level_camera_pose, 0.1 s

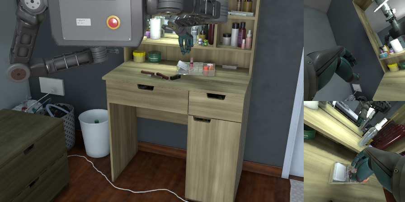R 188 535 1955, 8 100 0, 57 -4 82, 24, tips 15 28 124, 23 67 125, 6 67 125, -10 40 66. L -256 461 1761, -1 60 80, 26 77 -58, 32, tips 15 -23 124, 24 -70 126, 7 -70 125, -10 -40 66. Base. Camera 1417, 0 40 92, 100 0 0
R547634739508600500557496582024t500500500i500500500m500500500r500500500 L436615690499560580526577442032t500500500i500500500m500500500r500500500 B500500500

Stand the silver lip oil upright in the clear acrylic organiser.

R533637735506600500554497584018t501506499i500499500m500497499 L436615690499560580526577442033t500501500i499499500m500499501
